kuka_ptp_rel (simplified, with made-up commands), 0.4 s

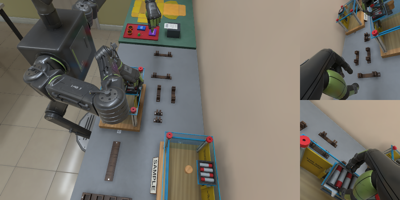R joints 101 25 -100 141 59 -94 115, 331 -42 232, 0 0 -100, 100 5 0, 45, tips 15 16 125, 23 76 126, 6 76 125, -9 40 66, -21 39 60. L joints 76 86 -62 107 122 -73 -44, 391 333 313, 4 -8 -100, -42 90 -9, 13, tips 16 -27 124, 15 -66 125, 6 -43 74, -10 -40 66, -22 -39 59. Torso joints 449. Base. Camera 457 -569 892, -3 55 -83, 100 10 3

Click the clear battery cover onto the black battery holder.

R: PTP_REL {A1 0.06, A2 0.72, A3 0.05, A4 -1.07, A5 -0.09, A6 0.85, A7 -1.58}
R: GRIP(31.0)
